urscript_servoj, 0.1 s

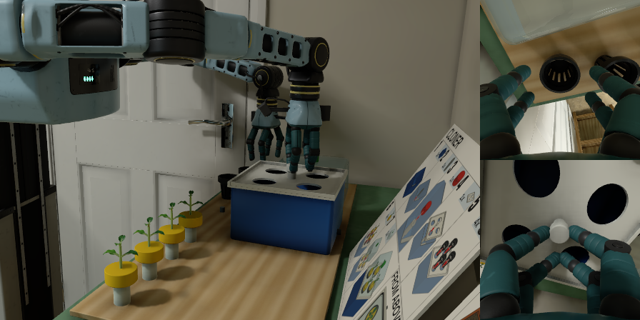R joints 93 -4 -99 52 -83 84 133, 538 50 1013, 0 0 -100, -22 98 0, 17, tips 19 -17 130, 19 16 131, -19 5 130, -19 -5 130. L joints 95 80 -109 105 -93 76 -89, 427 402 954, 0 0 -100, -42 -91 0, 66, tips 19 41 131, 19 -41 131, -19 -41 131, -19 41 131. Torso joints 763. Base. Camera 554 -832 1219, -16 96 -22, 99 17 3
servoj([1.6176, -0.0729, -1.7203, 0.9130, -1.4423, 1.4716, 2.3240]) # right
rq_move(216) # right
set_thumb([0.019, -0.017, 0.130]) # right
set_index([0.019, 0.016, 0.131]) # right
set_middle([-0.019, 0.005, 0.130]) # right
set_ring([-0.019, -0.005, 0.130]) # right
servoj([1.6564, 1.3967, -1.8948, 1.8377, -1.6229, 1.3316, -1.5589]) # left
rq_move(104) # left
set_thumb([0.019, 0.041, 0.131]) # left
set_index([0.019, -0.041, 0.131]) # left
set_middle([-0.019, -0.041, 0.131]) # left
set_ring([-0.019, 0.041, 0.131]) # left
set_torso([0.763])
set_base([0.000, 0.000, 0.0000])

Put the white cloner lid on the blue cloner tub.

servoj([1.6190, -0.0776, -1.7191, 0.9047, -1.4407, 1.4755, 2.3201]) # right
rq_move(249) # right
set_thumb([0.019, -0.013, 0.129]) # right
set_index([0.019, 0.010, 0.129]) # right
set_middle([-0.019, 0.000, 0.128]) # right
set_ring([-0.019, 0.000, 0.128]) # right
servoj([1.6330, 1.3829, -1.9065, 1.8216, -1.6314, 1.2979, -1.5588]) # left
rq_move(127) # left
set_thumb([0.019, 0.036, 0.131]) # left
set_index([0.019, -0.036, 0.131]) # left
set_middle([-0.019, -0.036, 0.131]) # left
set_ring([-0.019, 0.036, 0.131]) # left
set_base([0.000, 0.000, -0.0002])
